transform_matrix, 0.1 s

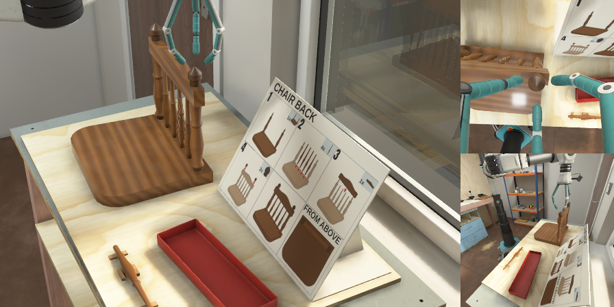R 411 -728 340, 0 0 -100, -97 -26 0, 48, tips 0 -30 200, 26 15 200, -26 15 200. Base. Camera -964 -1198 1018, 81 23 -54, 27 -96 0
matrix: 0.259 -0.966 0.003 0.411 -0.966 -0.259 0.001 -0.728 -0.001 -0.003 -1.000 0.340; gripper: 0.048; thumb: 0.000 -0.030 0.200; index: 0.026 0.015 0.200; middle: -0.026 0.015 0.200
base: 0.000 0.000 0.000

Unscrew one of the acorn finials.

matrix: 0.260 -0.966 0.003 0.411 -0.966 -0.260 0.002 -0.726 -0.001 -0.003 -1.000 0.328; gripper: 0.027; thumb: 0.000 -0.020 0.198; index: 0.013 0.008 0.197; middle: -0.013 0.008 0.197
